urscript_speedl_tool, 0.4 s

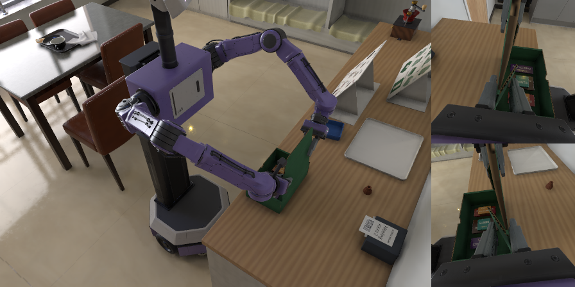R 203 1002 794, 51 61 61, 80 -8 -59, 26. L 305 1002 933, -43 62 -66, -80 8 60, 26. Base. Camera 1174, -4 71 71, 100 6 0

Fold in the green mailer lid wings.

speedl(in_tool([-0.001, 0.000, -0.001, 0.00, -0.01, -0.01]), a=5) # right
rq_move(211) # right
speedl(in_tool([0.000, -0.001, 0.001, 0.01, 0.00, -0.01]), a=5) # left
rq_move(211) # left
set_base([0.000, 0.000, 0.000])
